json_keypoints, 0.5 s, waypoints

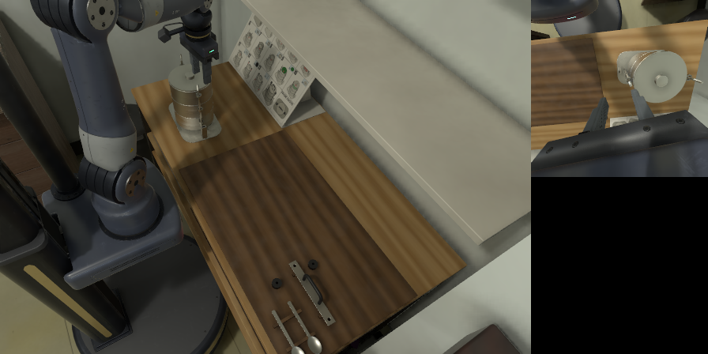R 370 216 263, 0 2 -100, -18 98 1, 44. Base. Camera 69 -564 907, 35 48 -80, 86 -51 7
{"arm": {"points": [370.0, 214.1, 382.6, 376.0, 184.7, 262.1, 364.7, 247.3, 263.1]}, "base": [0.0, 0.0, 0.000]}

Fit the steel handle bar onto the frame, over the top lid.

{"arm": {"points": [370.6, 26.0, 337.6, 389.7, 0.9, 217.5, 353.4, 53.2, 217.6]}}
